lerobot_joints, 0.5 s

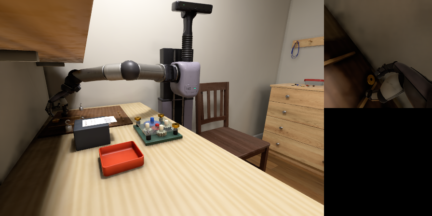R joints 97 48 -89 80 -65 62 121, 111 -727 833, 0 0 -100, 20 -98 0, 41, tips 12 12 104, 20 66 105, 5 66 105, -8 34 55. Torso joints 645. Base. Camera 945 -478 1043, -92 32 -25, 33 95 0
{"j1.pos": 97.3, "j2.pos": 47.9, "j3.pos": -88.5, "j4.pos": 80.3, "j5.pos": -64.9, "j6.pos": 61.7, "j7.pos": 121.2, "grip.pos": 51, "thumb_x.pos": 12.0, "thumb_y.pos": 12.2, "thumb_z.pos": 104.5, "index_x.pos": 19.6, "index_y.pos": 66.1, "index_z.pos": 105.3, "middle_x.pos": 5.2, "middle_y.pos": 65.8, "middle_z.pos": 105.3, "ring_x.pos": -8.4, "ring_y.pos": 34.0, "ring_z.pos": 55.4, "t1.pos": 644.7, "forward.pos": 0.0, "left.pos": 0.0, "turn_left.pos": 0.0}

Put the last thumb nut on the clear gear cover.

{"j1.pos": 97.1, "j2.pos": 51.8, "j3.pos": -89.2, "j4.pos": 72.6, "j5.pos": -66.3, "j6.pos": 60.6, "j7.pos": 125.1, "grip.pos": 51, "thumb_x.pos": 11.4, "thumb_y.pos": 12.3, "thumb_z.pos": 104.5, "index_x.pos": 19.5, "index_y.pos": 66.1, "index_z.pos": 105.3, "middle_x.pos": 4.7, "middle_y.pos": 65.2, "middle_z.pos": 104.7, "ring_x.pos": -8.4, "ring_y.pos": 34.1, "ring_z.pos": 55.3, "t1.pos": 644.7, "forward.pos": 0.0, "left.pos": 0.0, "turn_left.pos": 0.0}
